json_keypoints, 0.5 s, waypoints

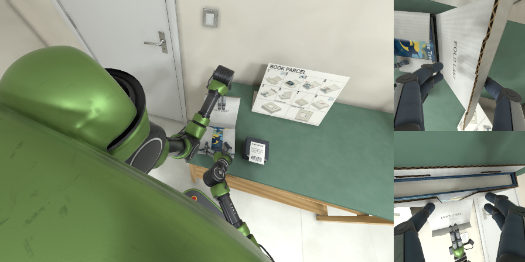R 412 180 47, 56 66 -50, -73 68 8, 94, tips 0 -56 146, 12 55 146, -12 55 147. L 605 299 137, -4 -15 -99, 85 52 -11, 60, tips 0 39 146, 12 -38 147, -12 -38 147. Base. Camera 81 43 809, 37 32 -87, 65 -76 0
{"right": {"points": [344.6, 100.2, 106.7, 453.4, 141.3, 42.5, 370.2, 218.3, 51.8], "thumb": [0.0, -55.7, 145.5], "index": [11.5, 55.4, 146.1], "middle": [-11.5, 54.8, 147.0]}, "left": {"points": [609.2, 316.3, 255.7, 638.3, 319.5, 132.7, 570.7, 278.2, 141.5], "thumb": [0.0, 38.9, 145.8], "index": [11.5, -38.0, 146.9], "middle": [-11.5, -38.0, 146.7]}, "base": [0.0, 0.0, 0.000]}

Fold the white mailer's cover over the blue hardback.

{"right": {"points": [345.7, 98.2, 94.9, 452.4, 138.1, 26.9, 370.4, 215.2, 37.7], "thumb": [0.0, -55.0, 145.7], "index": [11.5, 54.5, 147.1], "middle": [-11.5, 54.8, 146.9]}, "left": {"points": [543.9, 280.5, 285.0, 590.6, 291.1, 168.0, 523.4, 249.1, 164.3], "thumb": [0.0, 38.8, 145.7], "index": [11.5, -38.7, 146.9], "middle": [-11.5, -38.5, 146.6]}}
